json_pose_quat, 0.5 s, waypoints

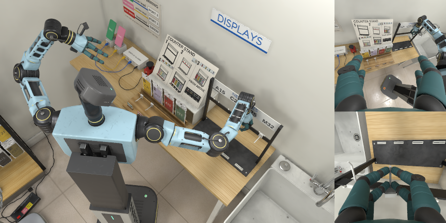R 301 -686 282, -10 -15 -98, 62 76 -18, 1, tips 19 -8 130, 19 9 131, -19 8 131, -19 -8 131. L 383 53 687, 22 -71 -67, -85 -48 23, 112, tips 19 66 131, 19 -66 131, -19 -66 131, -19 66 131. Base. Camera -526 -339 1587, 56 5 -83, 10 -100 1
{"right": {"position": [0.301, -0.686, 0.282], "rotation": [0.023, -0.333, -0.939, 0.087], "gripper": 0.001, "thumb": [0.019, -0.008, 0.130], "index": [0.019, 0.009, 0.131], "middle": [-0.019, 0.008, 0.131], "ring": [-0.019, -0.008, 0.131]}, "left": {"position": [0.383, 0.053, 0.687], "rotation": [0.288, 0.811, -0.422, 0.284], "gripper": 0.112, "thumb": [0.019, 0.066, 0.131], "index": [0.019, -0.066, 0.131], "middle": [-0.019, -0.066, 0.131], "ring": [-0.019, 0.066, 0.131]}, "base": [0.000, 0.000, 0.000]}

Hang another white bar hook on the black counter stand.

{"right": {"position": [0.302, -0.684, 0.278], "rotation": [0.009, -0.335, -0.940, 0.060], "gripper": 0.000, "thumb": [0.019, -0.004, 0.129], "index": [0.019, 0.002, 0.128], "middle": [-0.019, 0.003, 0.129], "ring": [-0.019, -0.002, 0.128]}, "left": {"position": [0.383, 0.052, 0.687], "rotation": [0.289, 0.811, -0.422, 0.284]}}
